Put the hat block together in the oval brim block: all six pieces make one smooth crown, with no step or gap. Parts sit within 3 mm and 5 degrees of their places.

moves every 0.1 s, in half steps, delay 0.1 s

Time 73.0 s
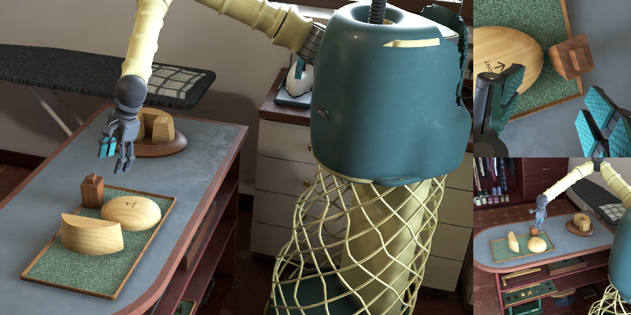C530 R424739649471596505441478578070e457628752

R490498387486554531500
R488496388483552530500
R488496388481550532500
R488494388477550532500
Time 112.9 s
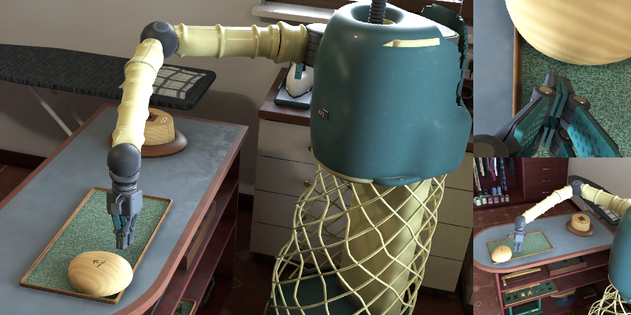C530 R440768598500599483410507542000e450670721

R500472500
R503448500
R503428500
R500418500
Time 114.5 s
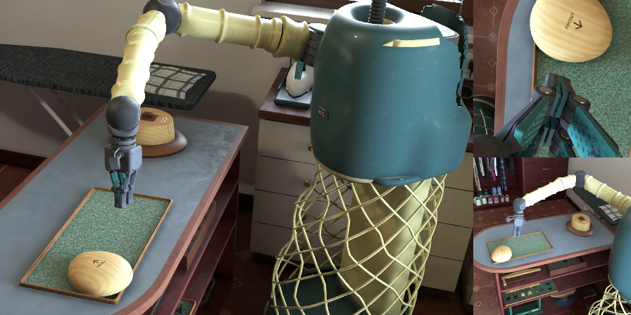C530 R441735595500598483409507541000e451653724

R500504493 B516500534
B522501547
B527501559
R502500496 B531502565
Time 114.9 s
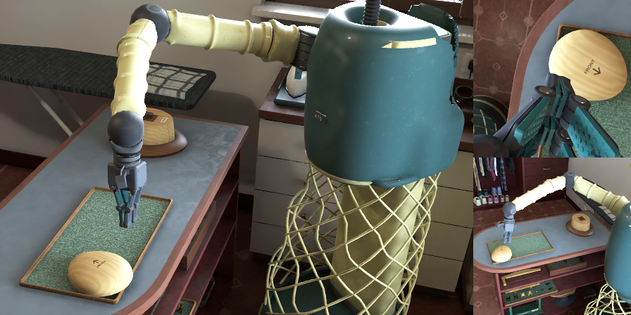C530 R451735563503599483404508527000e443653696

B534502571
R502500496 B534502573
B534502572
B532502567
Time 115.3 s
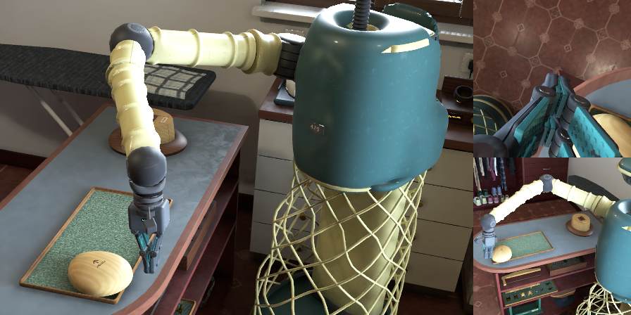C530 R474735522507599484400507506000e438653651

B529502561
B523501549
R501498504 B517501536
R498496507 B511501523
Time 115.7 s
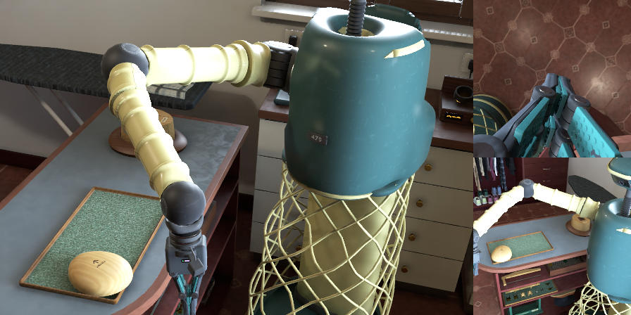C530 R493736500508599486401507492000e440653619

hold
R497498502
hold
hold
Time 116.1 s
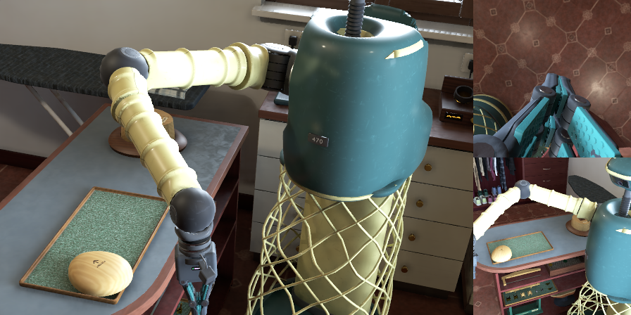C530 R493735499509599485401507492000e440653615

hold
hold
hold
R496502511499502506500 B500500500
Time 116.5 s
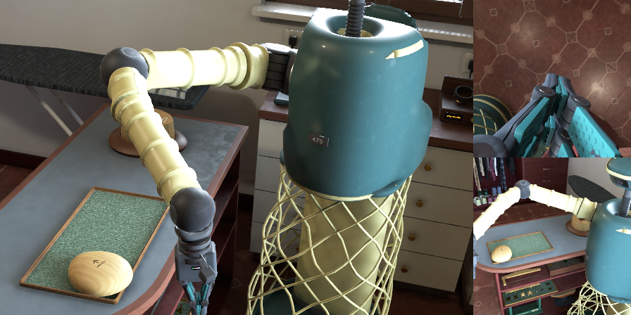C530 R493735499509599485401507491000e440653615

R488508521500504513514
R479514536500506523509
R470522553501510534517
R461528572501514544500
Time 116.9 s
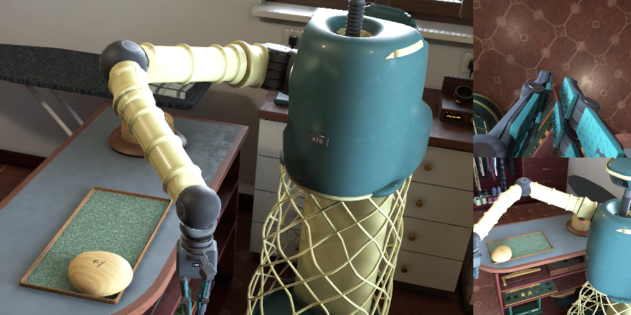C530 R487739509488598485401487498017e440646618

R457532583504514552511
R452534589507516555500
R450534590508518557509e534458482
R449534591509518558500e540472470
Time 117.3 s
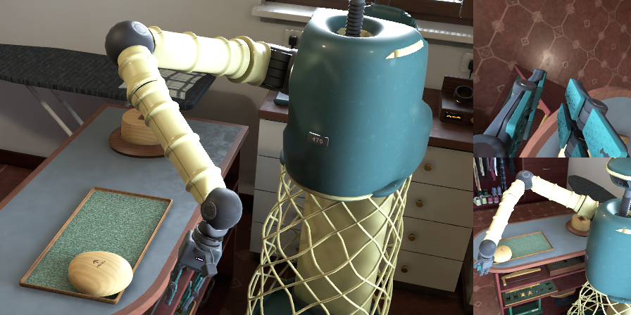C530 R478746525454588490411454506034e445635617

R449534591511516557509
R450534590513516558500
R452532592513518558509
R453532591515518556500
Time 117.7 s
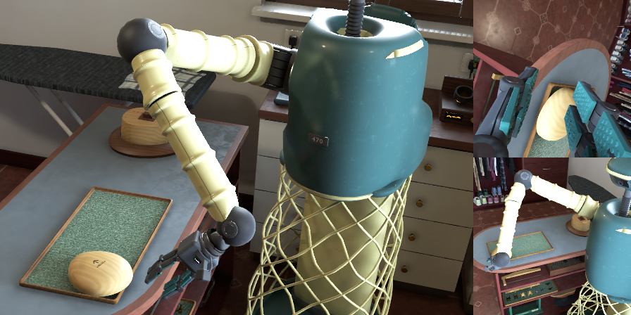C530 R466753547419558505442419511052e455633609

R455530589517518555506
R462528579516516548500e571522434
R470522563515512539500e589506433
R480514543510508530500e579502445
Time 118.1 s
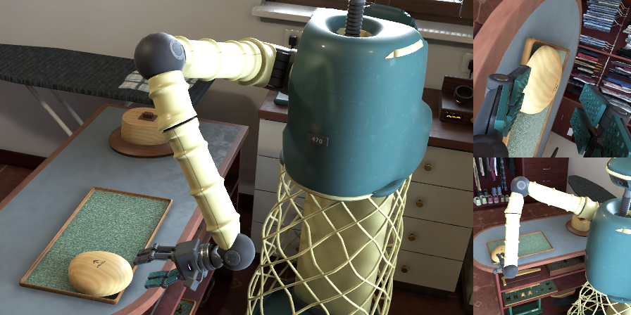C530 R458759561407532516469405506058e469636596

R489508528507506520500e549508465
R494504515e521508484
R496502505501502502503e506504495
R503500500500502500500
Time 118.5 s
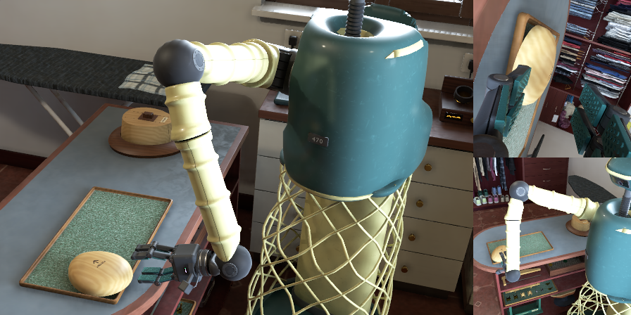C530 R456760565405523519477403504061e475637592

hold
hold
hold
R497508502
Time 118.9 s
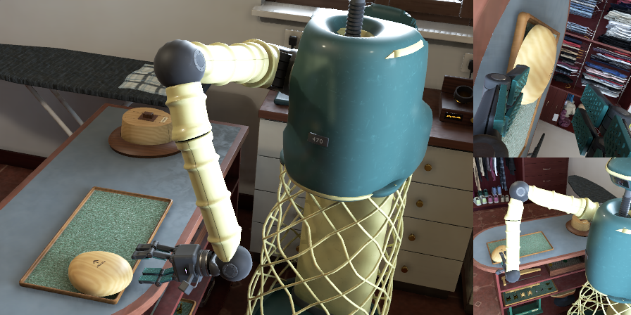C530 R457760565405523520478403504061e475638591

R491518504
R488530507500498500500
R483536508
R482534509
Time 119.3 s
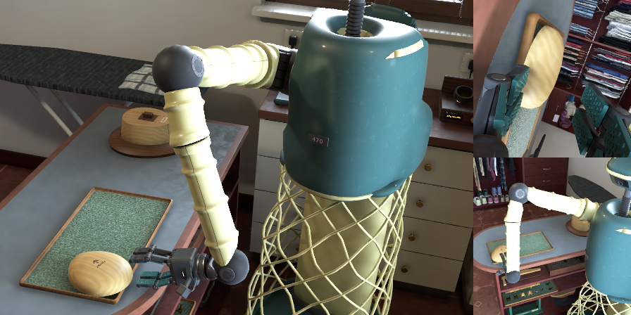C530 R454766566405523519478403504061e474642591

R482526509
R482516506500498500500
R484506505
R481506504
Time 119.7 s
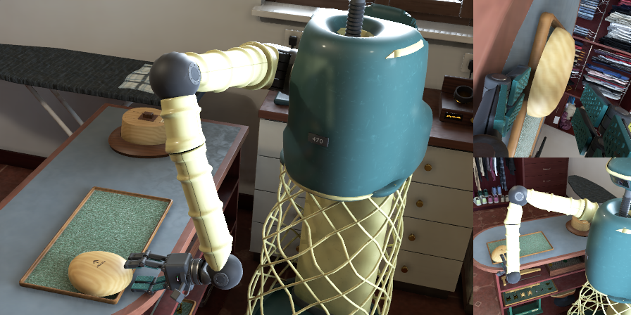C530 R451769567404523518477403504060e472645591

R479506506
R482504506
R486504505
hold
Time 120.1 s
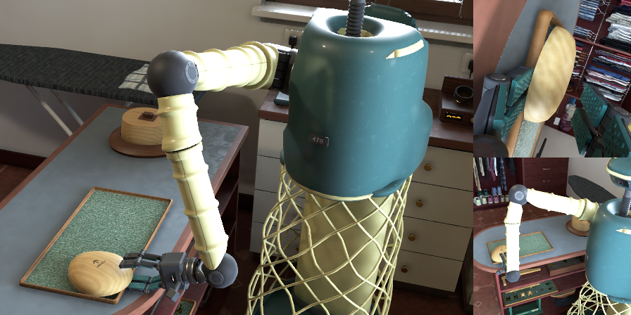C530 R448769568405523518477403504060e471644592

hold
hold
R496496501
R496490501
R497482502
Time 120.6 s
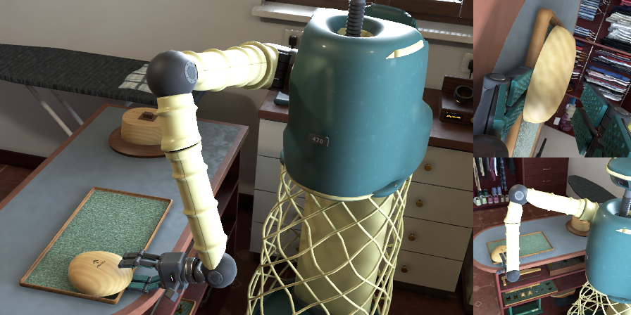C530 R448769568405523518477403504061e470644592

R497476502
R488480504
R479488506
R466496508
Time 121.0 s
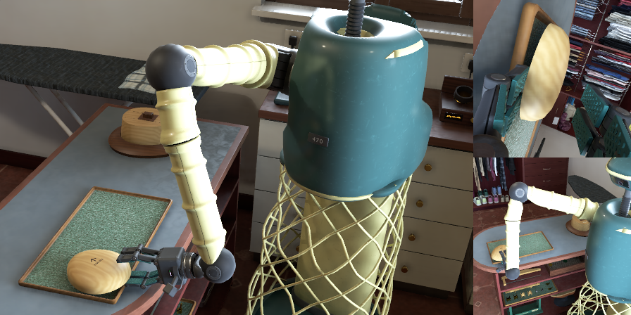C530 R445765569404523519477403504061e469640594

R456498511501502502500
R444498515
R438498517500504500500
R438498517
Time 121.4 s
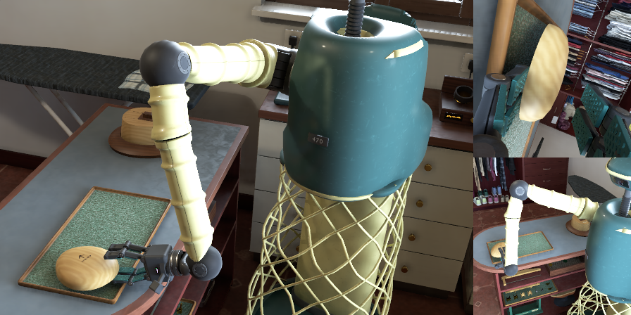C530 R435765571405522520478403504061e464639598

R444498515498502501500
R458498511
R467500510
R472500506
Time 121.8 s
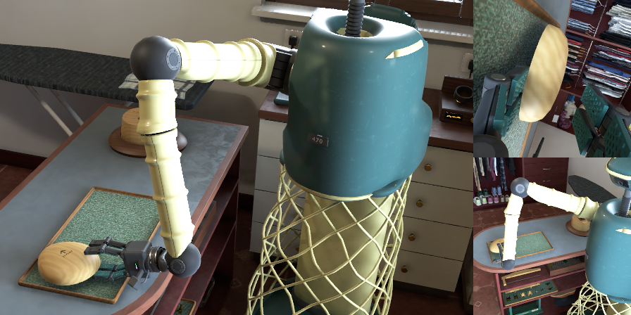C530 R424765574405522521478402505061e460639601

R473500508
R472498509
R472498509
R476498505
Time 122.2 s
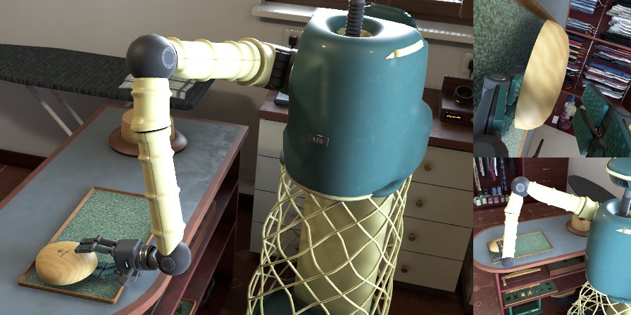C530 R418765575405522521478402505061e457639604

R485500504
R494500502
hold
hold
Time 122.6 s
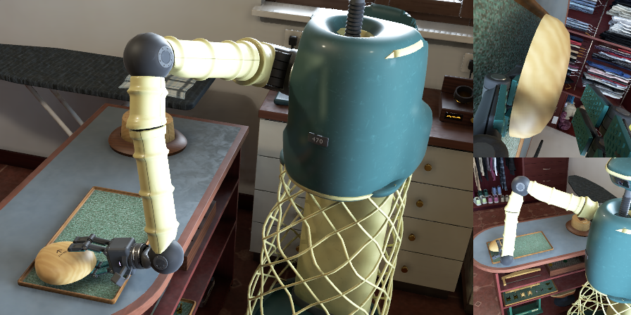C530 R415765576405522521478402505061e456639604

R500498500500500500460
R500498500500500500460
R501498502500500500460
R501500502500500500460
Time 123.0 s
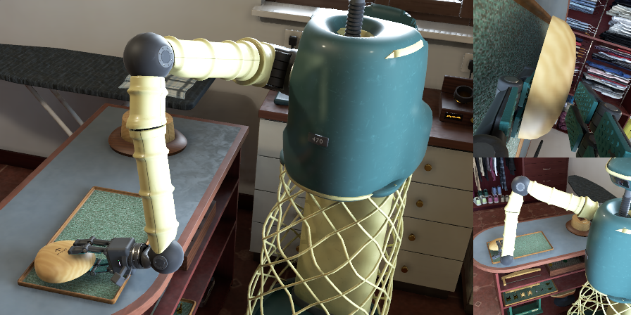C530 R415765576405522521478402505036e456639604

R500500500500502500490
R500500500500502500490
R500500500500500500490
hold
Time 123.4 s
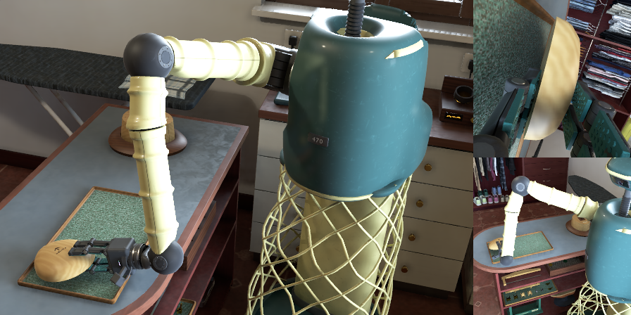C530 R415765576405522522479402504036e456639604

hold
R500498500
hold
hold
R501492502
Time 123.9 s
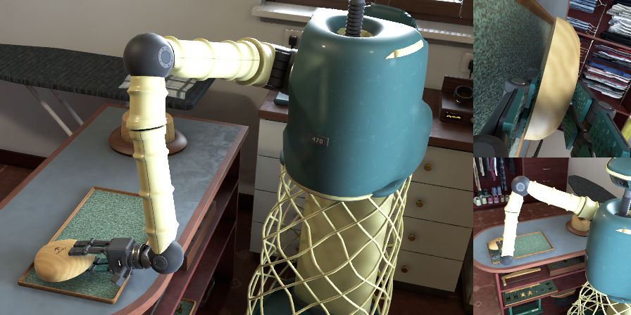C530 R415765576405522521478402505036e456639604

R502486503500502500500
R504476515500506500500
R506470531501512502500
R505466554500522503500
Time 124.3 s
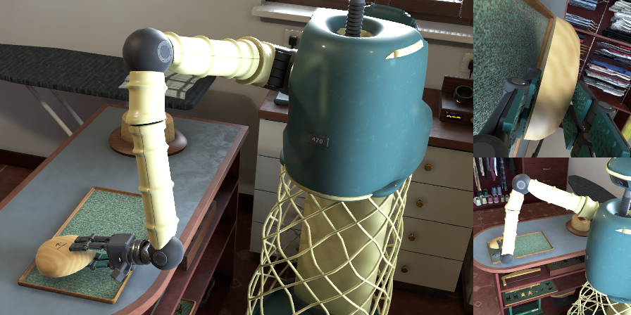C530 R416760581407523528478403506036e455635607

R507470575501532502500
R505474596502540503500
R503478613502546503500
R505482619502550503500
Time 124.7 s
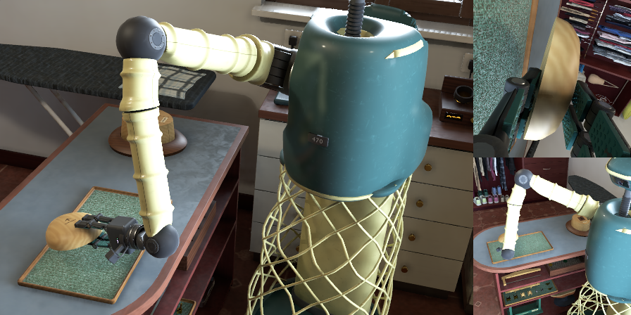C530 R417755602419522554481402511036e449631615

R506482621504550505500e485484526
R505482619504550505500e491480524
R506480618502550503500e473486543
R506480621504550502500e457490563
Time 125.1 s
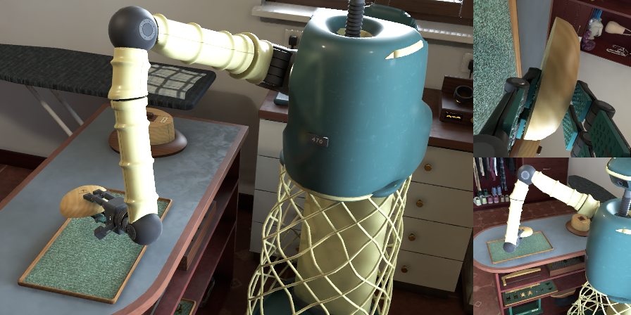C530 R418752625440520578487402515036e443628624

R504482622504550502500e477482542
R505484619504550502500e481480542
R508480614504550502500
R508480617504550502500
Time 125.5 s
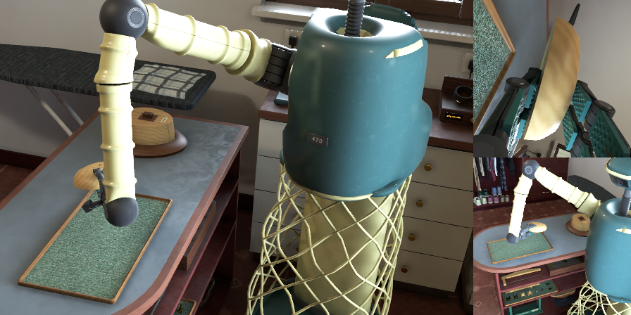C530 R419748653476517596495402517036e437624636

R504482622504550502500
R505482619504550502500
R506480618506550501500e458494610
R508480620504550499500
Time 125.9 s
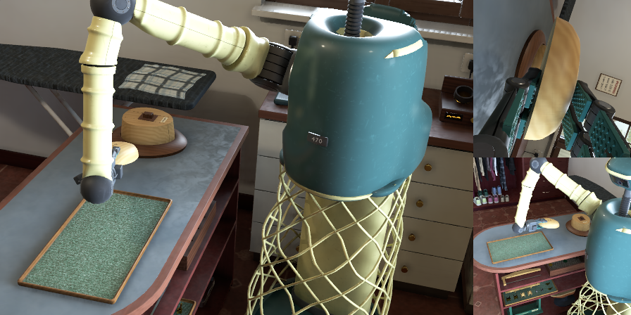C530 R419744675508516598501401516036e427621658

R506484618504550499500
R505484616504550499500
R506482614504548499500
R506480618504548499500e490496616
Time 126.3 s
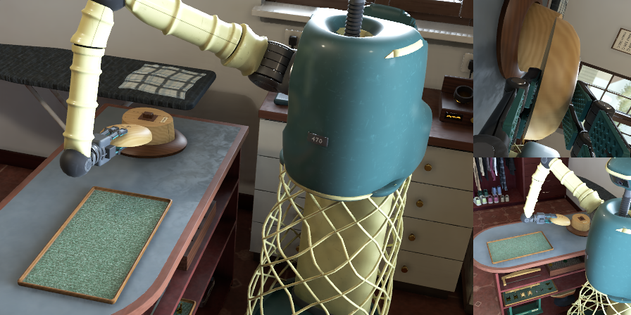C530 R420741700543514589506401513036e422619683

R506480618504548499500e494498615
R505482616503548498500
R506480614503548498500
R506480614505548496500
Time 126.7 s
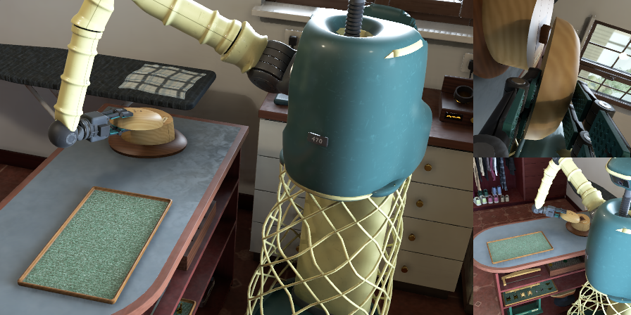C530 R421737728576513564509401509036e422618706

R506482614505548496500
R507488605503544498500e501516572
R506496594503542498500
R504504572502536496500
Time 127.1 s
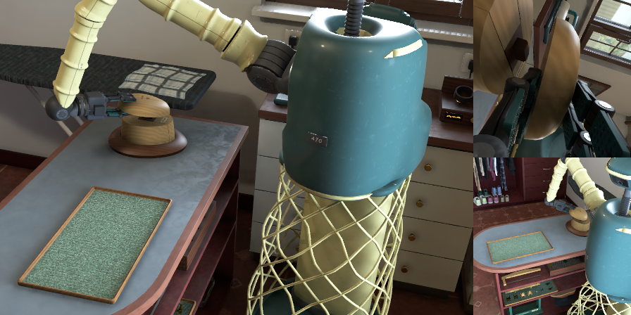C530 R421736750593511535510401504036e422620721

R504512552502528499500
R505514526502516499500
R507510510502508499500
R509502498502504499500
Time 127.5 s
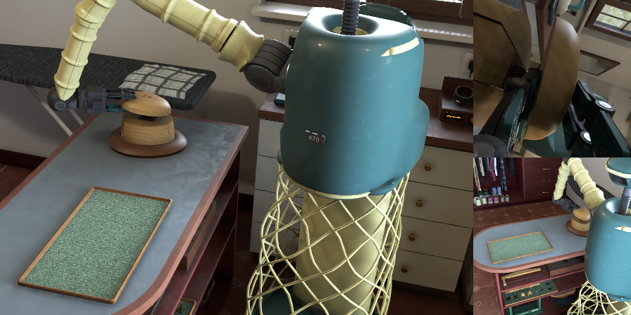C530 R421739757597510524510401503036e422624726

hold
hold
hold
R514492489
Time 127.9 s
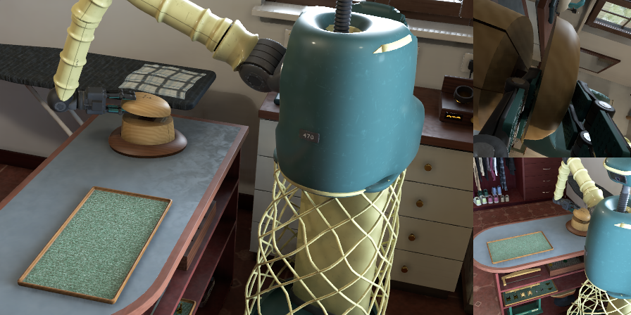C530 R421739757597510523510400502036e423621724

R515496486
R515498486
R513500488502500499500
R510502490
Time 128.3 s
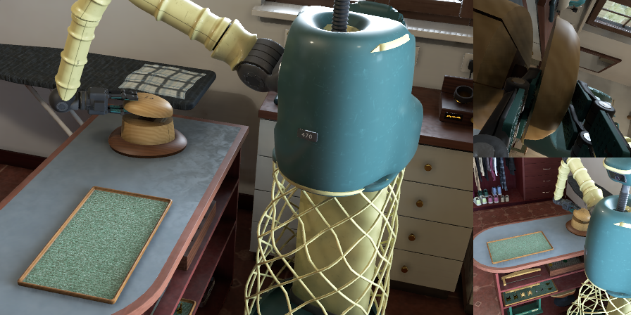C530 R423739755597510523510401502036e423619723

R504502492
R502502496
hold
hold
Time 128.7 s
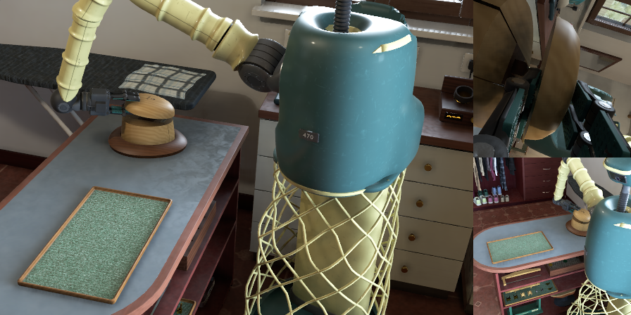C530 R424739754597510523510401501036e423620723

hold
hold
R499502498
R499504498
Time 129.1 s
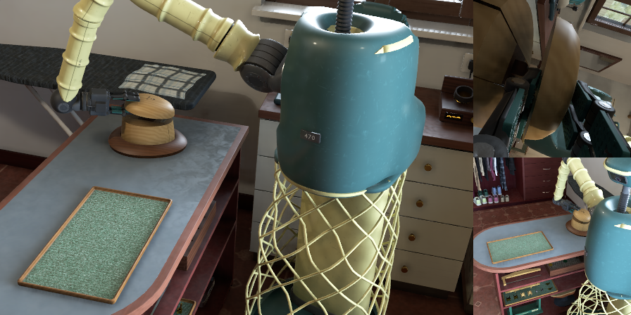C530 R424739754597510523510401501036e423621724

hold
hold
hold
R498502501502498499500
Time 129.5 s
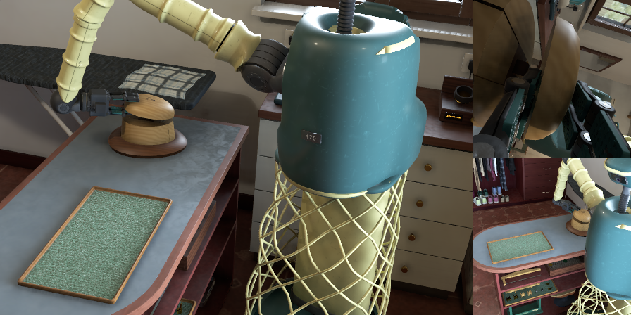C530 R424740754597510523510400501036e422622724

R495504504
R494504505
R495504504
hold
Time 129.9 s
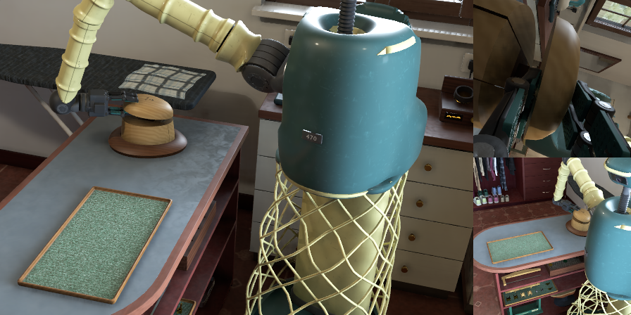C530 R422741755597510524510400501036e422624725

hold
hold
hold
hold
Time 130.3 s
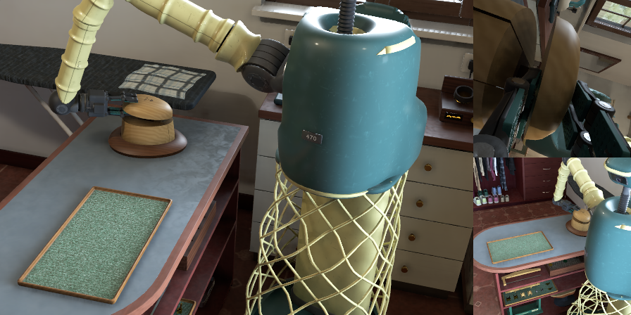C530 R422741755597510524510400501036e422624725

hold
hold
R505496496
hold
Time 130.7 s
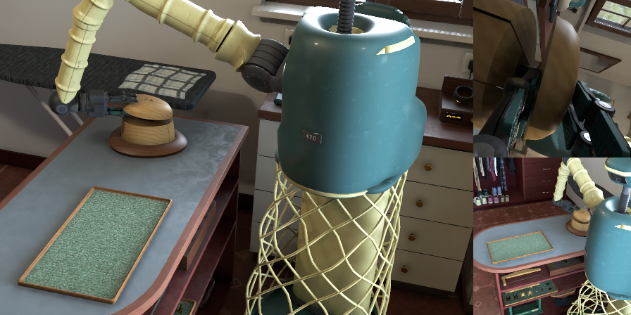C530 R422741755597510524510400501036e422624725

R505496496
hold
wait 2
R502502499
R502504499499500498500
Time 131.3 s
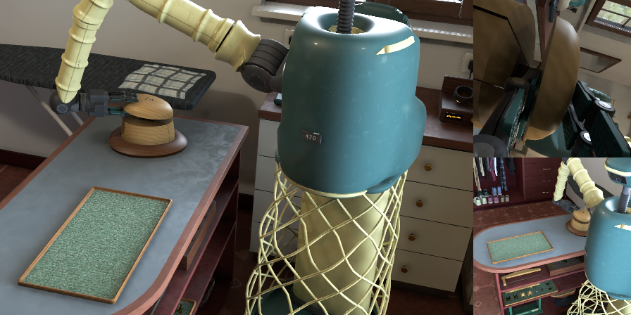C530 R423741755597510524510400501036e422623724

R503506500e489544531
R502508499
R502510499
R502512499
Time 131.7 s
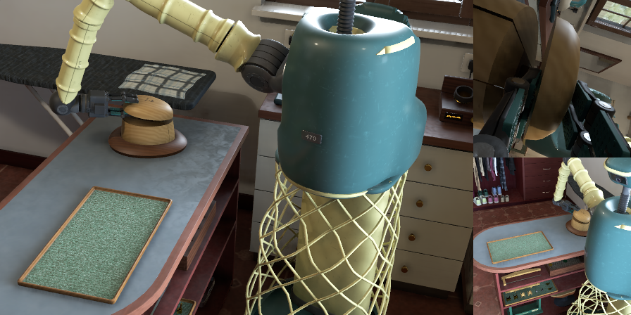C530 R423742755597510524510400502036e422625726

R502512499
R502510499
R502506499
hold
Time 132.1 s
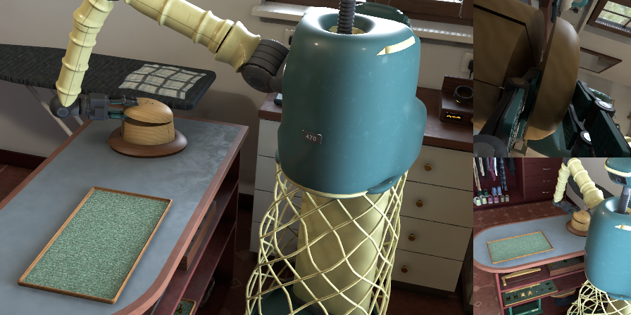C530 R423745755597510524509400502036e421627727

hold
hold
R503496498498500501500
R504494499498500504515
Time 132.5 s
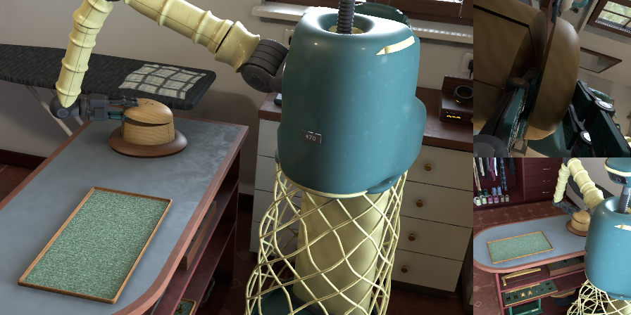C530 R422745755597510523509400502036e421626727

R506490498500498503506
R505490496500498503520
R494490495498500507500
R484490495497500512517
